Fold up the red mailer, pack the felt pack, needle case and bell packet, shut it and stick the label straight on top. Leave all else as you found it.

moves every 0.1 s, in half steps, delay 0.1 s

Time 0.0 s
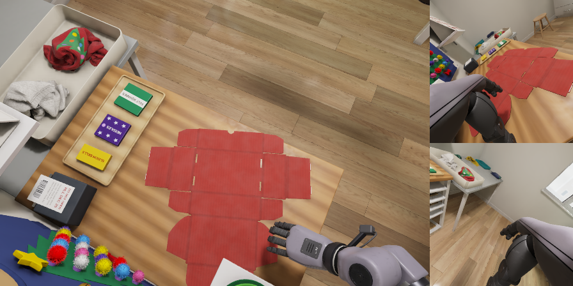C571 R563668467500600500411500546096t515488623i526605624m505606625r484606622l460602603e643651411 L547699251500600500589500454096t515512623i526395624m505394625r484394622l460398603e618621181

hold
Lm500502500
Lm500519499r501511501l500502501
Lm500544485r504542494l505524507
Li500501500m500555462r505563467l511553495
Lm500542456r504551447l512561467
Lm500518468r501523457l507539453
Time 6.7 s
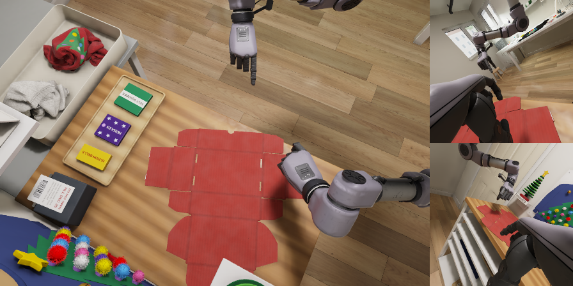C571 R518696377502598480508480402072t515488623i526605625m505544574r489540566l473538560e592669425 L549696298492597523533525409024t516480608i523427610m505457574r489460566l473462560e634667281

B527454588
B527455586
B526456584
B525457581
B523459578
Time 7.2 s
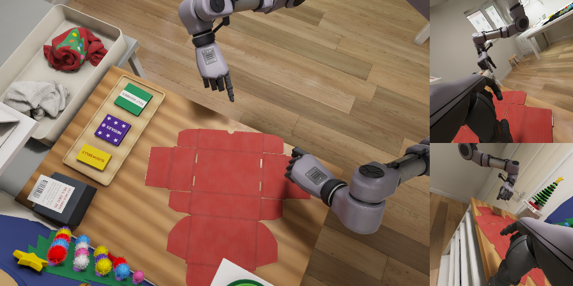C571 R498696361508598481538480410072t515488623i526605625m505544574r489540566l473538560e553669430 L552696296485597519560525424024t516480608i523427610m505457574r489460566l473462560e639667306

B523460576
B521463571
B520464567
B518467562
B516471555
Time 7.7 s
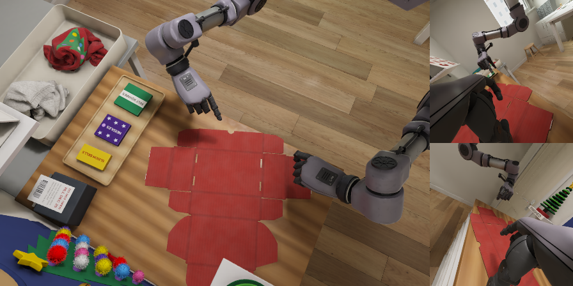C571 R486696343513598484560480423072t515488623i526605625m505544574r489540566l473538560e521669424 L555696295480597515577524441024t516480608i523427610m505457574r489460566l473462560e636667327

B515474550
B513476544
B510480536
B508484529
B506489522
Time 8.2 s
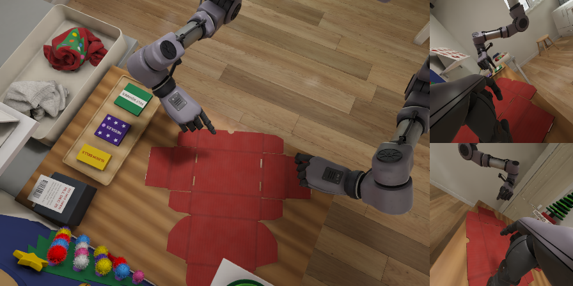C571 R481696331515598486572480433072t515488623i526605625m505544574r489540566l473538560e502669416 L557696294478597511586524455024t516480608i523427610m505457574r489460566l473462560e631667340

B504492515
B502496507
hold
hold
hold
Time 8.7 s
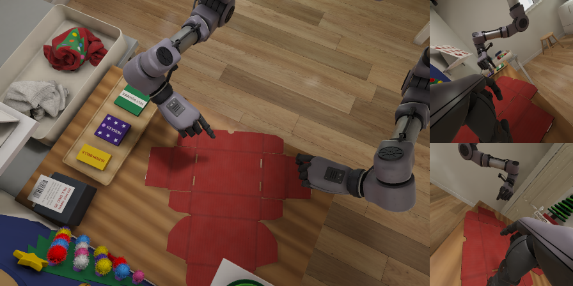C571 R480696328516598487574479436072t515488623i526605625m505544574r489540566l473538560e496669413 L558696294478597511587524458024t516480608i523427610m505457574r489460566l473462560e629667343

B497497498
B490491495
B486488492
B489490494
hold
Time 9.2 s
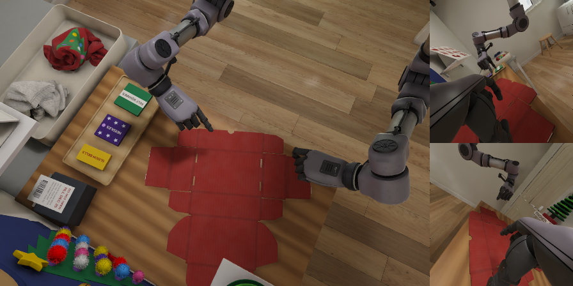C571 R478696335515598487573480435072t515488623i526605625m505544574r489540566l473538560e496669418 L555696300478597511587524456024t516480608i523427610m505457574r489460566l473462560e628667347

hold
hold
hold
hold
hold
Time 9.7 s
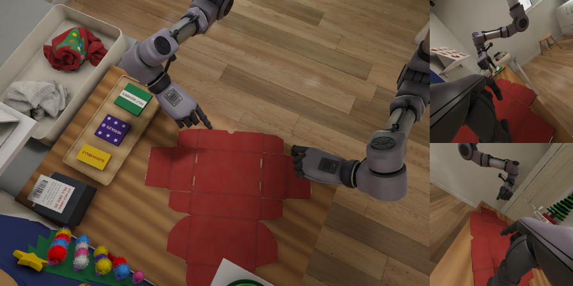C571 R478696335515598486573479435072t515488623i526605625m505544574r489540566l473538560e496669420 L555696300478597511587524456024t516480608i523427610m505457574r489460566l473462560e628667348

R494502468 L490514520500498500500
R488506436499500502500 L481528542
R482504418 L473536554499496497500
R484506419499500502500 L475534552499496497500
R485506425498502503500 L478532547498496499500
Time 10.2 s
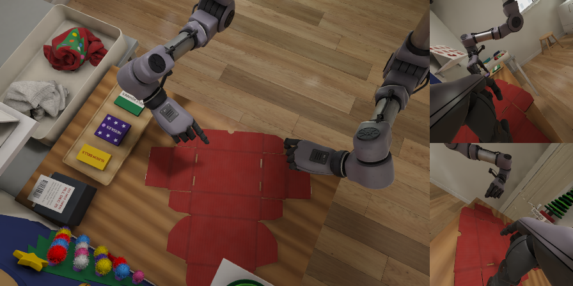C571 R476697323515598486573479435072t515488623i526605625m505544574r489540566l473538560e496668408 L551702308479597510588523458024t516480608i523427610m505457574r489460566l473462560e622670357

R488508429 L481532542498496499500
R488508429498502503500 L481530538499496497500
R486508432 L481528535499496497500
R486508435496500502500 L485528528499496497500
R489510442 L490526520500496500500
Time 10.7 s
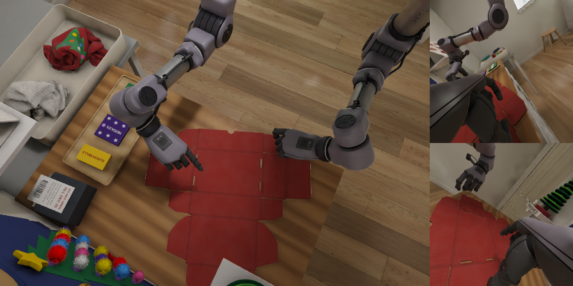C571 R471700304513598485573480435072t515488623i526605625m505544574r489540566l473538560e494663389 L546710318480598509590522461024t516480608i523427610m505457574r489460566l473462560e610670373

R491510443498500503500 L493526515500496500500
R490510440498502503500 L493526512498496499500
R487514431 L495532508
R484520424495502504500 L495536504
R488524424 L498536496
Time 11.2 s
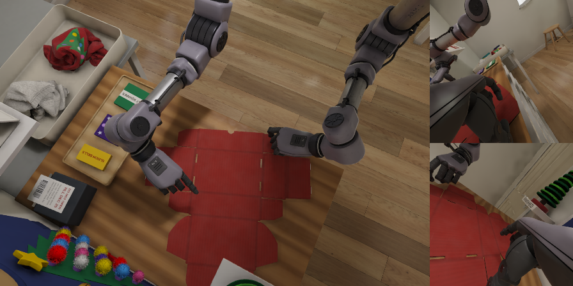C571 R468703288512598483573480435072t515488623i526605625m505544574r489540566l473538560e490655375 L545718322480598508591521464024t516480608i523427610m505457574r489460566l473462560e607669379

R493526439497502505500 L499530494
R495526459497502505500 L499520497
R496528476497502505500 L500508500
R499532490
R500532496 Lt499502502
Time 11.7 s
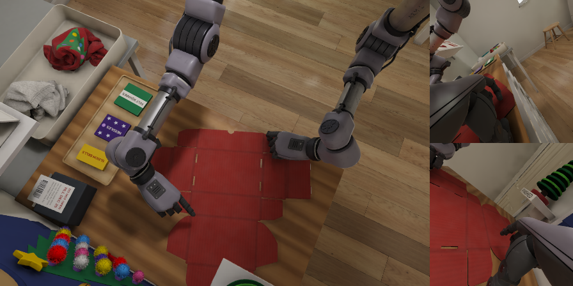C571 R466710276508598480573481434072t515488623i526605625m505544574r489540566l473538560e485643362 L544722321481598507591520464023t516479607i523427610m505457574r489460566l473462560e606669378

R502534501 Lt499502502
R500534504 L499506502502500501500
R500524504 Lt498502503
Lt498503503
hold
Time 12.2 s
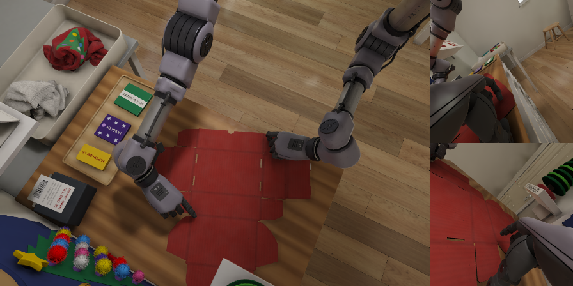C571 R466717276508598480573481434072t516487623i526605625m505544574r489540566l473538560e482636357 L544722321481598507591520464023t516479607i523427610m505457574r489460566l473462560e606669378

hold
R507502507 L490504494
R513500513 L482502484t497504503
R513500529498500499500 L491502473
R506500544 L507502466
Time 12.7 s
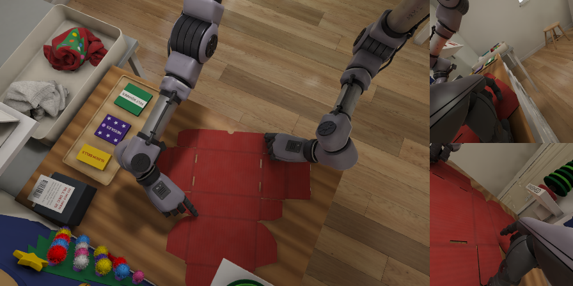C571 R468717277507598480573481434072t514487623i526605625m505544574r489540566l473538560e484640360 L542722319481598508591520464024t516480609i523427610m505457574r489460566l473462560e605670376

R503502552 L517504466
R503502552 L518504464t497503501
R503502549t502502501 L514504462
R503502549t503502501 L511504460
R504500547 L508504460
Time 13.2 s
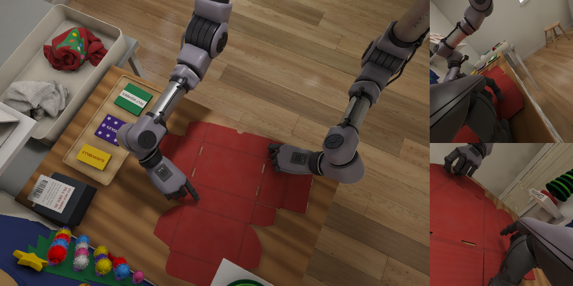C571 R468717289507598479573481434073t513487623i526605625m505544574r489540566l473538560e491655374 L545722310481598508591520464024t515480609i523427610m505457574r489460566l473462560e609671367

R504502550 L505504458
R507502549t504502501 L503504457t498503501
R506502544 L501504461
R505502529 L500504474t498503500
hold
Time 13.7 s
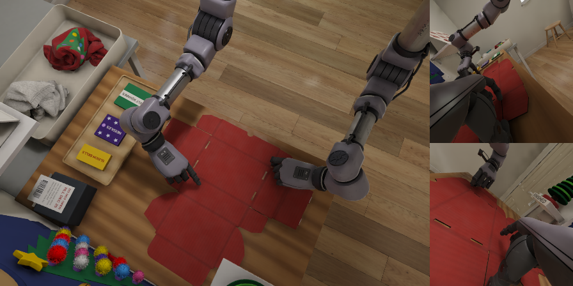C571 R469717300507598479573481434072t515488623i526605625m505544574r489540566l473538560e494662386 L546722300481598508591520464024t515481609i523427610m505457574r489460566l473462560e611671356

hold
hold
R489496491 L506498506
R476488482 L511490512
R476474482 L511476512t500500501
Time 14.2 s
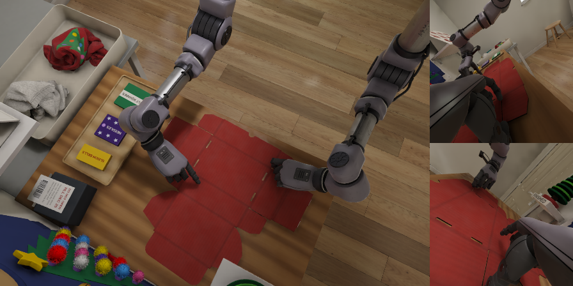C571 R468716300507598480573481434071t517488623i526605625m505544574r489540566l473538560e494662386 L547721300481598508591520464026t514483609i523427610m505457574r489460566l473462560e611671355

R488464497500498500500t499500500 L509464508500502500500t501498500
R512474522508492503500t498499500 L511474516497512493500t502498500
R531490545515488507500 L512492526494522487500t502498499
R539502555515488507500 L507502523496518491500
R539502555511490505500
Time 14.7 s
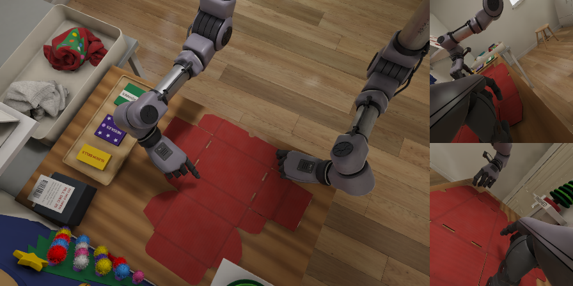C571 R469711304505599486577487438071t516488623i526605625m505544574r489540566l473538560e494662386 L550716304487599506588515455024t515481609i523427610m505457574r489460566l473462560e612671359

R538502552510490504500
R537502554511490505500
R539506555513488506500
R539508550515486507500 L502500501
R527516533511490505500
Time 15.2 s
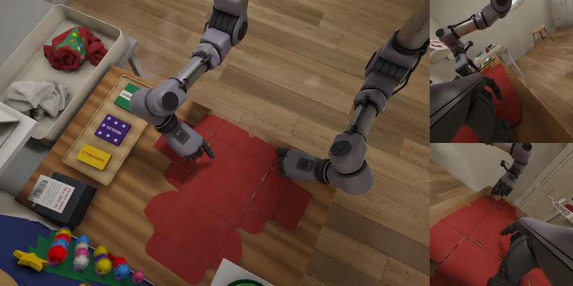C571 R479712319502600496583496444072t516488623i526605625m505544574r489540566l473538560e505666393 L550716305487599507587515453024t516481608i523427610m505457574r489460566l473462560e610671359

R511526512
R501540498
R501546498 L498500499
R502534501
R500514500
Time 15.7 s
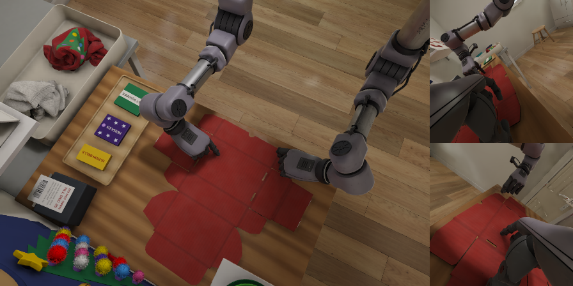C571 R482719321501600500585499447073t516487623i526606624m505544574r489540566l473538560e509667393 L550716305487599507587514454024t516481608i523427610m505457574r489460566l473462560e611671359

Rt499501500
hold
Ri500498500 L500502500
R502514501i500498501 L501518498499502497500
Rt498502501 L500534496498504499500
R501516503 L499534494500506500500
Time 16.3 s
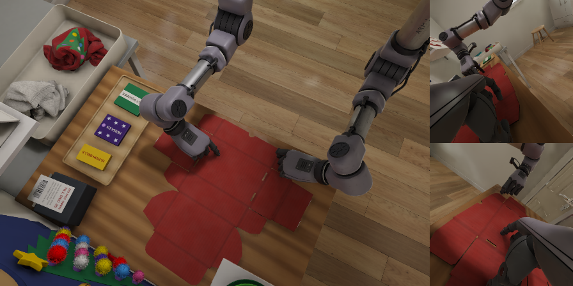C571 R482719321501600500585499447073t516486622i526606624m505544574r489540566l473538560e508666393 L550719304488599507587514453024t516481608i523427610m505457574r489460566l473462560e610671359

L499524497
Rt498503500i500497501 L494512501500502500500
L493506507t499500501
L489506510
Rt498504501 L489504510
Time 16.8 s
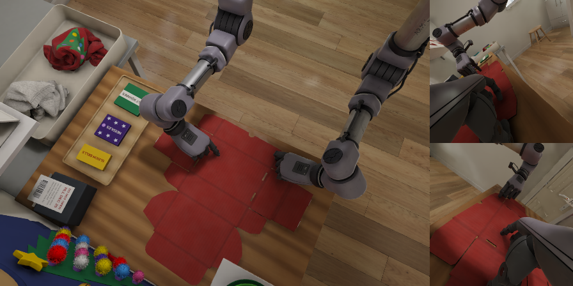C571 R482719321501600500585499447074t516486622i526606624m505544574r489540566l473538560e508666393 L549723304488599506586513451025t516481607i523427610m505457574r489460566l473462560e608671358

Rt498504501 L492498509507500511500t498499502
Rt498505501 L493490507512500522500
Rt498507501i500497501 L496480507515500526500t498496501
L493472507515500526500t499495500
Ri500496501 L488464509512502522500t499492498
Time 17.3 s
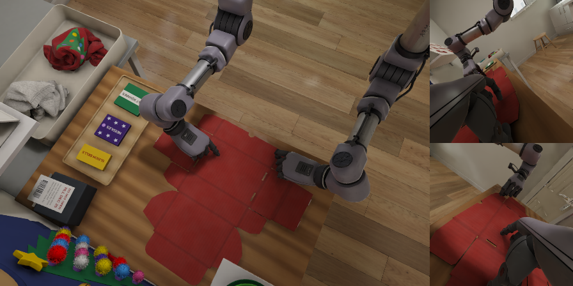C571 R482719321500600500585500447073t515487622i526606624m505544574r489540566l473538560e508667393 L548720305477596513584527452029t515486611i523427610m505457574r489460566l473462560e612671355

R503516502500500500500t498506501 L482462510510502518500t500490497
Rt498505501 L474460515508500517500t500489497
Ri500496501 L467462519508500517500t500488497
L458470526509500515500t500488498
Rt499506501 L453482530509500515500t500488499
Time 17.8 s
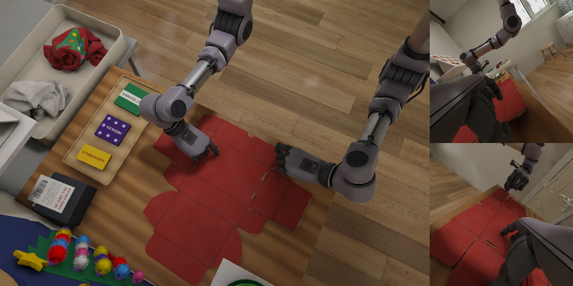C571 R482719321501600500585499447072t514487622i526604624m505544574r489540566l473538560e508666393 L544709307465591520579541454027t516483608i523427610m505457574r489460566l473462560e618670353

Ri499496501 L451502533509500515500
Ri499494501 L453516534508500514500
R502518504i499492502 L451518533507500511500t499503502
Rt500504501i499489503 L452514529505500508500t499504501
Ri499487504 L454524528503500507500t500505501
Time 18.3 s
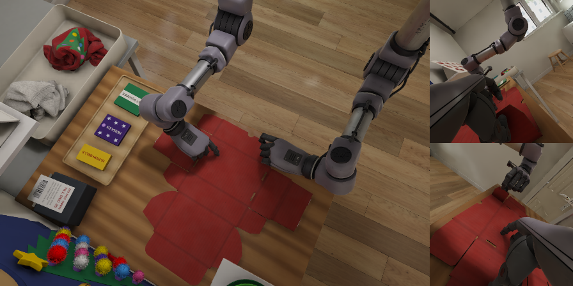C571 R482719321500600500585500447072t514488622i526606624m505544574r489540566l473538560e509666393 L532710315456586526574551457017t515473607i523427610m505457574r489460566l473462560e609671358

Ri498485504 L460534527t500505501
L474534519500500500500t500504501
L486526510t500504501
L495516504
Rt501505501 L502502501
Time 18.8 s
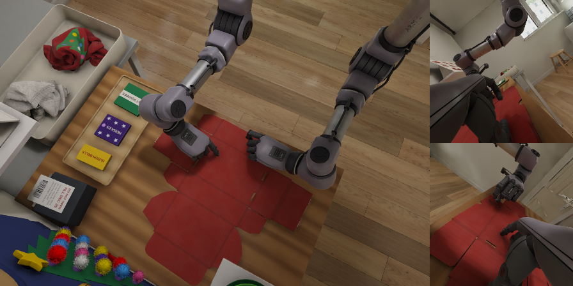C571 R482719321501600500585499447072t514487622i526604625m505544574r489540566l473538560e508666393 L524716320454585527573553457023t515480609i523427610m505457574r489460566l473462560e600671362

L515476495499500497500t500502500
L527446486497500493500
L546432475493500489500
L557438465492500486500
L548462452493496484500t500499500
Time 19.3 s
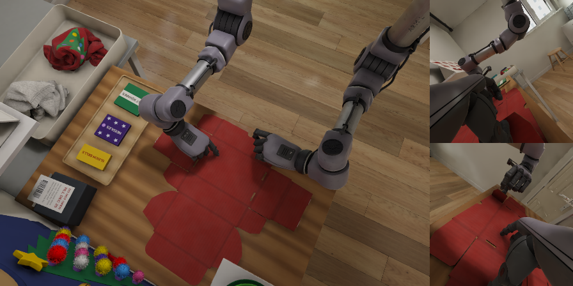C571 R482719321501600500585499447071t515487622i526604625m505544574r489540566l473538560e508666393 L531706316459588523577547456025t515481609i523427610m505457574r489460566l473462560e603671362

L527488441494490487500
L505502423496486488500
L495506410496486488500
L483504398494486487500
L477506396492486486500
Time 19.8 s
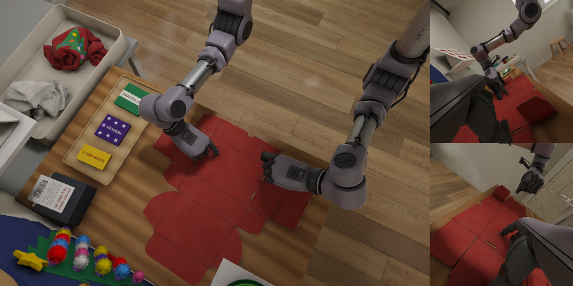C571 R482719321501600500585499447071t515487622i526604625m505544574r489540566l473538560e508666393 L534704296468594515585535462024t515481609i523427610m505457574r489460566l473462560e607670350

L475508404494488487500
Rt501505501 L476512414494492487500
L477524420492496486500
L476538424492498486500
L474550428493500484500
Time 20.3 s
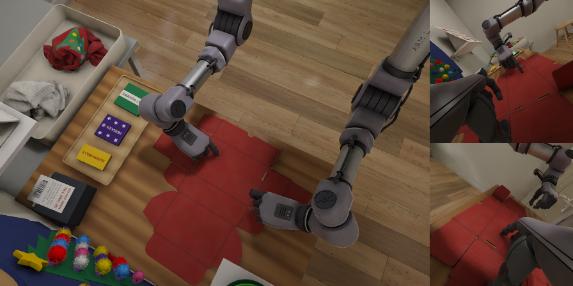C571 R482719321501600500585499448071t515487622i526604625m505544574r489540566l473538560e508666393 L528708272479597508591523466024t515481609i523427610m505457574r489460566l473462560e594664331

L476554433493500484500
L483536459
hold
hold
hold
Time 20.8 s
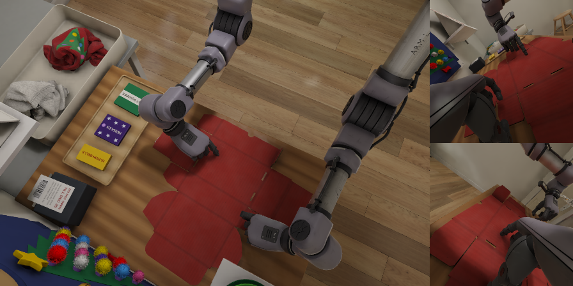C571 R482719321501600500585499448071t515487622i526604625m505544574r489540566l473538560e508666393 L523716261487599505593514466024t515481609i523427610m505457574r489460566l473462560e583655318

hold
hold
L503502502
hold
L503502502
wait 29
L502520501
L501536503
